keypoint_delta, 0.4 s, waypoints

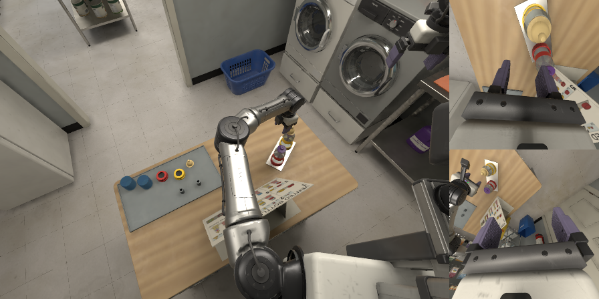R 518 418 514, 0 100 0, 99 0 -13, 94. L 238 800 570, 0 100 1, 48 1 -88, 48. Base. Camera 1002, -3 87 49, 100 4 0

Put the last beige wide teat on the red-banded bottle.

R500500500 L356527471508501499491501500 B500500500
